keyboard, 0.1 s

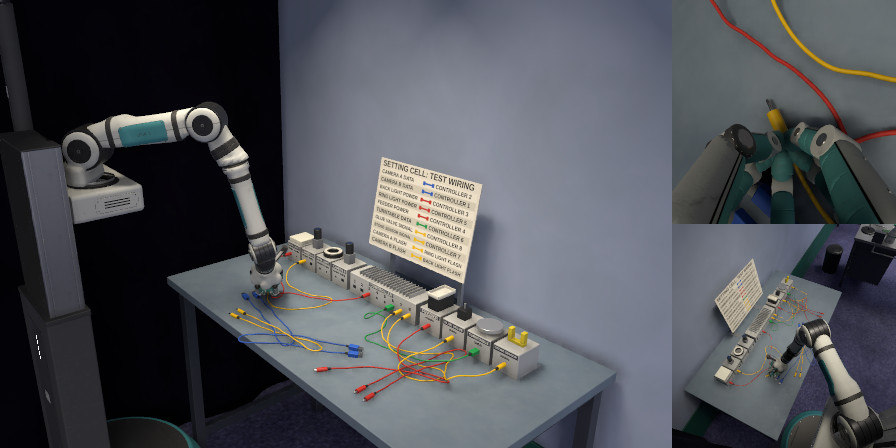R -227 911 1882, -3 79 61, 4 61 -79, 2, tips 0 -9 146, 10 -4 146, 8 8 146, -5 5 145, -11 -5 146. Base. Camera 1748, 0 34 94, 100 0 0

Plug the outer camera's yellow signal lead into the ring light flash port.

> r1 x2
